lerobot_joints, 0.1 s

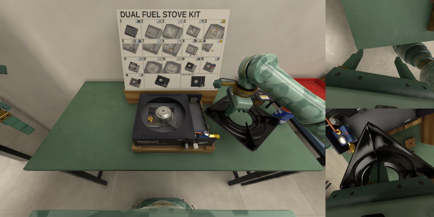R joints 61 49 -47 111 126 -142 24, 457 -277 156, 1 -2 -100, 99 -16 1, 2. L joints 135 93 -112 124 145 -131 60, 334 431 256, 0 0 -100, -35 -94 0, 87. Torso joints 314. Base. Head 0 50. Camera 152 0 546, 64 0 -76, 0 -100 0
{"right_j1.pos": 60.5, "right_j2.pos": 49.5, "right_j3.pos": -46.8, "right_j4.pos": 111.4, "right_j5.pos": 126.3, "right_j6.pos": -142.0, "right_j7.pos": 24.0, "right_grip.pos": 2, "left_j1.pos": 135.5, "left_j2.pos": 93.5, "left_j3.pos": -111.7, "left_j4.pos": 124.2, "left_j5.pos": 145.3, "left_j6.pos": -131.3, "left_j7.pos": 59.6, "left_grip.pos": 79, "t1.pos": 314.5, "forward.pos": 0.0, "left.pos": 0.0, "turn_left.pos": 0.0, "pan.pos": 0.0, "tilt.pos": 49.9}

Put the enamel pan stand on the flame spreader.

{"right_j1.pos": 69.5, "right_j2.pos": 46.1, "right_j3.pos": -55.0, "right_j4.pos": 112.7, "right_j5.pos": 130.8, "right_j6.pos": -141.7, "right_j7.pos": 21.3, "right_grip.pos": 0, "left_j1.pos": 135.5, "left_j2.pos": 93.6, "left_j3.pos": -111.7, "left_j4.pos": 124.2, "left_j5.pos": 145.3, "left_j6.pos": -131.3, "left_j7.pos": 59.5, "left_grip.pos": 79, "t1.pos": 314.5, "forward.pos": 0.0, "left.pos": 0.0, "turn_left.pos": 0.0, "pan.pos": 0.0, "tilt.pos": 49.9}
